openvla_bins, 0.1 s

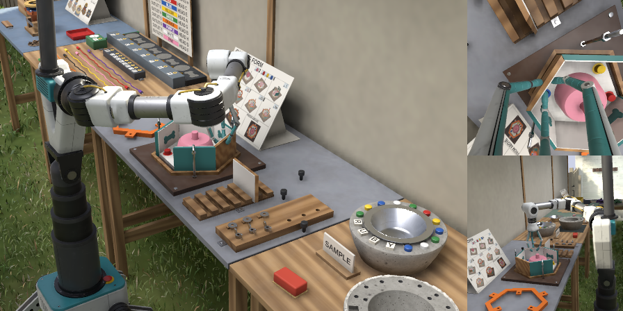R -34 -52 2294, 5 90 44, -88 -16 44, 23, tips 0 -12 200, 17 10 200, -18 10 199. Base. Camera 1138, -1 -88 -47

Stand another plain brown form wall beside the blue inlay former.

128 128 128 128 128 128 37 128 127 128 129 128 128 128 128 128 128 128 128
